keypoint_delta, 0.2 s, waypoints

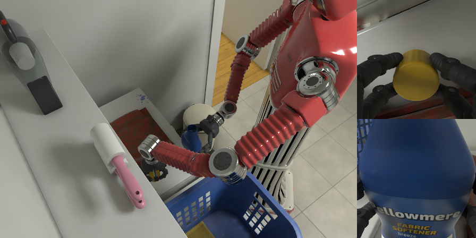R 53 1204 717, -71 18 -68, -69 0 72, 98, tips 18 -58 147, 18 56 147, -18 53 147, -18 -53 147. L -111 1265 603, 0 100 0, -98 0 -21, 27, tips 19 21 146, 18 -22 146, -18 -23 146, -18 22 146. Camera 2184, 0 81 58, 100 1 0

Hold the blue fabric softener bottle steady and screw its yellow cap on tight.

R500500500490500510510500489t500532498i500452493m500454492r500546492 L509453505516501499485501502t499473487i500539479m500540479r500461479
